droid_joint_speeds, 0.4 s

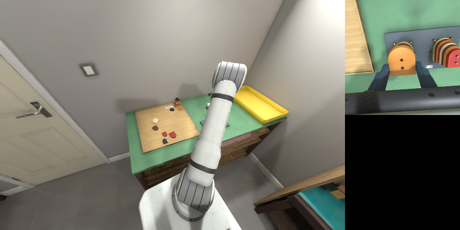R joints 48 43 92 0 45 -43, 454 -437 927, 0 0 -100, -9 -100 0, 51. Torso joints 544. Base. Head -25 45. Camera -3 116 1578, 64 -30 -71, -42 -91 0

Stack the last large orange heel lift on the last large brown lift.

[0.04, 0.00, 0.08, 0.00, -0.08, -0.04, 0.63, 0.000, 0.000, 0.000, 0.000, 0.00, 0.00]
